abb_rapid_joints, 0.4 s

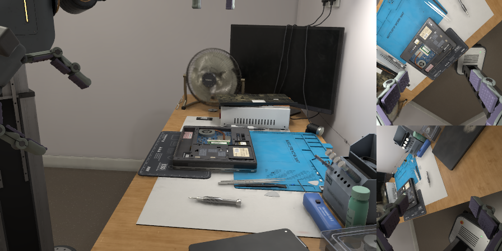R joints 45 -3 78 44 -104 9, 627 -35 286, 15 70 -70, 26 -71 -66, 106. L joints 10 119 100 120 -95 9, 399 455 442, 0 0 -100, 0 -100 0, 106. Torso joints 712. Camera 1118 -200 427, -75 59 -30, 62 78 0
T_ROB_R: MoveAbsJ [45.2,-2.9,77.7,43.7,-103.8,8.6], vmax, fine, tool0;
T_ROB_R: g_MoveTo 106.0;
T_ROB_L: MoveAbsJ [9.7,118.7,100.1,119.9,-94.7,8.9], vmax, fine, tool0;
T_ROB_L: g_MoveTo 106.0;
Set_torso [711.8];

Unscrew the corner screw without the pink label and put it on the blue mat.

T_ROB_R: MoveAbsJ [36.4,0.5,86.5,47.0,-103.0,12.7], vmax, fine, tool0;
T_ROB_L: MoveAbsJ [9.5,118.8,100.0,120.0,-94.6,8.8], vmax, fine, tool0;
